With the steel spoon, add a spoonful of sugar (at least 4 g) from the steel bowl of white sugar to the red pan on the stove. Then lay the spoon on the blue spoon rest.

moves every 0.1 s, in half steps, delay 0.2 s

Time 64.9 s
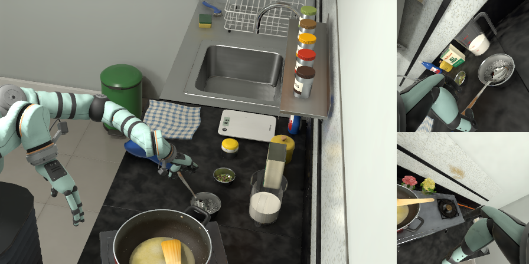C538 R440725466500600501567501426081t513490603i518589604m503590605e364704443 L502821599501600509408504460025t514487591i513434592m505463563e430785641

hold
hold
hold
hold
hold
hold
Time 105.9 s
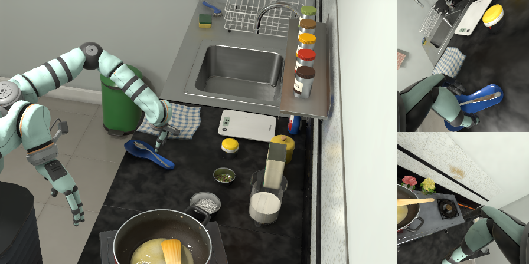C538 R440725466499600501567501426081t513490603i518589604m503590605e364704443 L480822642481597482475478406054t513494604i518428605m503427605e421741656

L460428497
L468446498
L479468500
hold
hold
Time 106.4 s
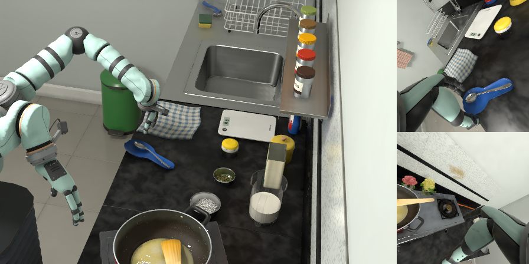C538 R440725466500600501567501426081t513490603i518589604m503590605e365704443 L472805642481597482475478406055t513495604i518427605m503427605e411734662

hold
L498496499
hold
hold
hold
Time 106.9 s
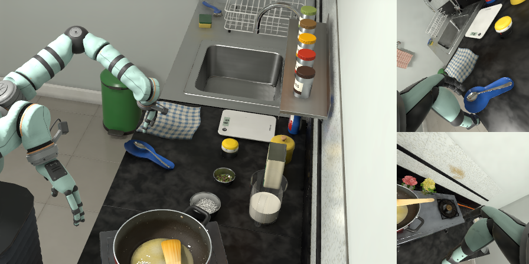C538 R440725466500600501567501426081t513490603i518589604m503590605e365704443 L472805642480596482475478406055t513495604i518427605m503427605e411734662

hold
hold
hold
hold
hold
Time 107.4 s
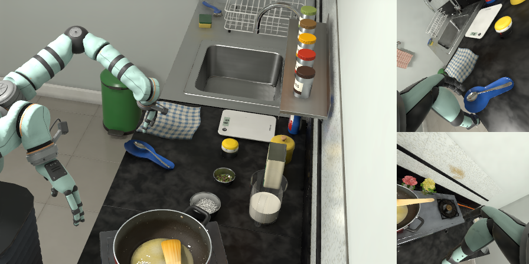C538 R440725466500600501567501426081t513490603i518589604m503590605e365704443 L472805642480596482475478406055t513495604i518427605m503427605e411734662

hold
hold
hold
hold
hold
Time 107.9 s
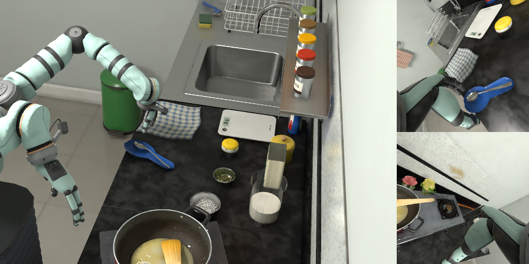C538 R440725466500600501567501426081t513490603i518589604m503590605e365704443 L472805642480596482475478406055t513495604i518427605m503427605e411734662

done
